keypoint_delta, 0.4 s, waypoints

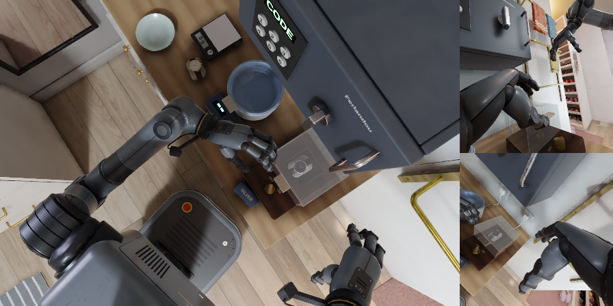R 205 698 -126, 0 100 0, 68 0 73, 96, tips 17 -13 122, 29 106 123, 6 107 125, -18 107 121. L 65 860 55, 60 51 -61, -69 72 -8, 62, tips 17 -8 124, 27 -86 125, 6 -86 125, -16 -86 121. Camera 1906, 0 100 10, 100 0 0

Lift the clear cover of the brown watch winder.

R500500500 L544539433499496493499484490t500500500i500500500m500500500r500500500
